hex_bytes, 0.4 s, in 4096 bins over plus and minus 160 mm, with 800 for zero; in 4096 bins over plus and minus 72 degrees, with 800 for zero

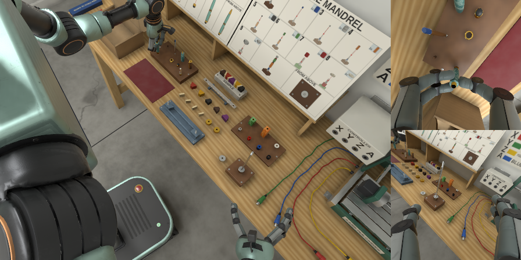R 209 732 116, 34 36 87, 90 -38 -19, 126, tips 0 -75 146, 12 74 147, -12 74 147. L -128 858 821, -1 100 8, -35 8 -93, 5, tips 0 12 130, 12 -10 131, -12 -10 131. Base. Camera 927, 4 90 44, 100 -4 0

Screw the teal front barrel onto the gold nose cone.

80080080080080080000080080080080080080080080080080B80083E7FE7D05B6FBB8008008008007F37FF800800800800800800
